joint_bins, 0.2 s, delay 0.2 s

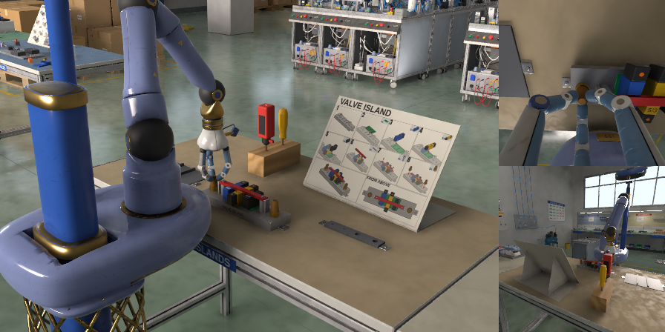R joints -69 25 -55 136 38 34 102, 351 110 72, 0 1 -100, -46 -89 -1, 13, tips 0 -14 145, 13 8 146, -12 8 146. Torso joints 578. Base. Camera -696 -1105 716, 65 67 -36, 71 -70 0

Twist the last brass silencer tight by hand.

128 128 128 128 128 128 128 0 128 123 131 137 132 134 121 133 133 128 128 128 128
